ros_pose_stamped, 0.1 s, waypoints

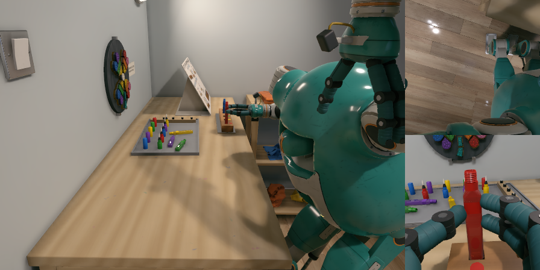R 162 -514 97, 97 -26 1, -26 -97 -1, 11, tips 0 -14 145, 12 15 146, -12 15 146. L 242 285 309, 0 0 -100, 0 -100 0, 126, tips 0 75 145, 12 -74 147, -12 -74 147. Base. Camera 580 645 441, -23 -91 -35, -97 25 0
right_pose: {position: {x: 0.1616, y: -0.5140, z: 0.0968}, orientation: {x: 0.698, y: -0.097, z: 0.704, w: 0.090}}
right_gripper: {position: 0.0115}
right_thumb: {thumb_x: 0.0000, thumb_y: -0.0138, thumb_z: 0.1450}
right_index: {index_x: 0.0115, index_y: 0.0146, index_z: 0.1462}
right_middle: {middle_x: -0.0115, middle_y: 0.0150, middle_z: 0.1461}
left_pose: {position: {x: 0.2423, y: 0.2849, z: 0.3091}, orientation: {x: 1.000, y: 0.000, z: 0.000, w: 0.000}}
left_gripper: {position: 0.1261}
left_thumb: {thumb_x: 0.0000, thumb_y: 0.0751, thumb_z: 0.1454}
left_index: {index_x: 0.0115, index_y: -0.0740, index_z: 0.1466}
left_middle: {middle_x: -0.0115, middle_y: -0.0740, middle_z: 0.1466}
base: {forward: 0.0000, left: 0.0000, turn_left: 0.000}

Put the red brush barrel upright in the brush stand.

right_pose: {position: {x: 0.1616, y: -0.5140, z: 0.0908}, orientation: {x: 0.702, y: -0.097, z: 0.700, w: 0.090}}
right_gripper: {position: 0.0000}
right_thumb: {thumb_x: 0.0000, thumb_y: 0.0004, thumb_z: 0.1389}
right_index: {index_x: 0.0115, index_y: 0.0009, index_z: 0.1405}
right_middle: {middle_x: -0.0115, middle_y: 0.0022, middle_z: 0.1411}
left_pose: {position: {x: 0.2420, y: 0.2849, z: 0.3095}, orientation: {x: 1.000, y: 0.000, z: 0.000, w: 0.000}}
base: {forward: 0.0002, left: 0.0003, turn_left: 0.001}
